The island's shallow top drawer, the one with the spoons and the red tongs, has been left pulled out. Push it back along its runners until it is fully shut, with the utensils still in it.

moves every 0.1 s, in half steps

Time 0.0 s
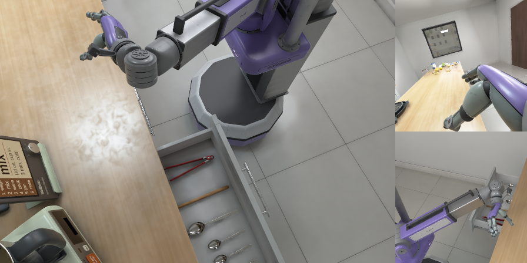C569 R431647370418553521511479597093t515490622i521603619m504605623r487605619l472601598e484639353

R499498503
R505502497502494499500
R512508490503484498500
R526518481506476494500
R537526476508472490500
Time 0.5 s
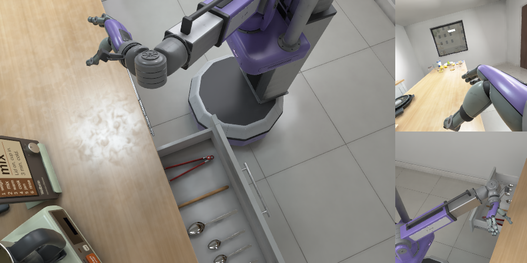C569 R434650367418555513500476597093t515490622i521603619m504605623r487605619l472601598e488641354

R552532471510472489500
R566538469512474485500
R575544465513474484500
R582548465514472481500
R587552465514472481500
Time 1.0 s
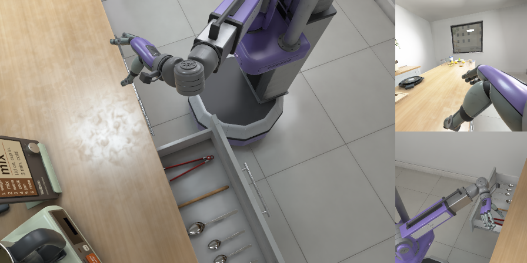C569 R452661358424565501474468591093t515490622i521603619m504605623r487605619l472601598e507648355

R591552464516472480500
R594554465517472482500
R595554467518470484500
R595556469519470485500
R595556469519470485500
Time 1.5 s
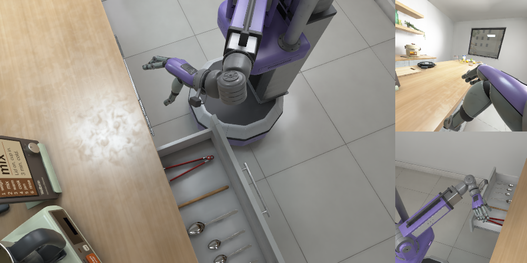C569 R475675349433574495449459576093t515490622i521603619m504605623r487605619l472601598e528658356

R595556469520472487500
R596556471520472487500
R594558472520472490500
R597560473521472491500
R598560474519472492500
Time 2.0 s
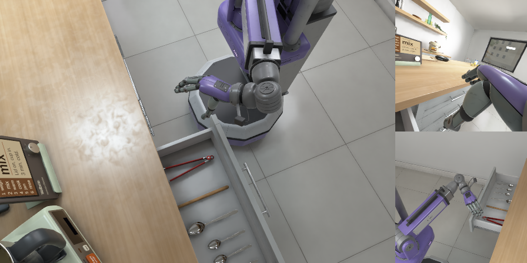C569 R499690341441580494430452553093t515490622i521603619m504605623r487605619l472601598e549668358

R598562474520472494500
R595562477519472497500
R593564478519472497500
R593568478518472498500
R593572478517472501500
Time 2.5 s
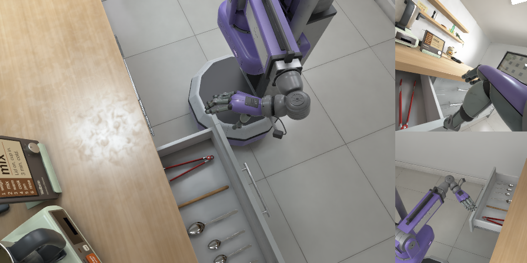C569 R523706335443582494420447527093t515490622i521603619m504605623r487605619l472602598e568681359

R588572478516472502500
R586576478516470502500
R580580476514470500500
R573584476513470501500
R561586477512472500500
